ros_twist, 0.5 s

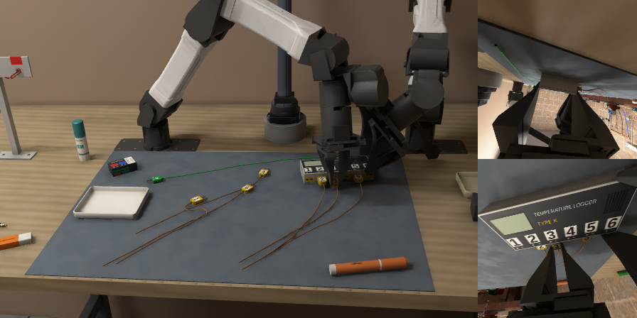R 254 114 21, 33 7 -94, -18 98 1, 15. L 187 178 25, 15 -78 -61, 98 20 -1, 60. Camera 1244 88 585, -88 -14 -46, -13 99 -6

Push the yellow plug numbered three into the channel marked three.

right_twist: {linear: {x: -0.005, y: -0.002, z: 0.001}, angular: {x: 0.03, y: -0.02, z: -0.04}}
right_gripper: {position: 0.005}
left_twist: {linear: {x: 0.000, y: 0.000, z: 0.000}, angular: {x: 0.00, y: 0.00, z: 0.00}}
left_gripper: {position: 0.050}
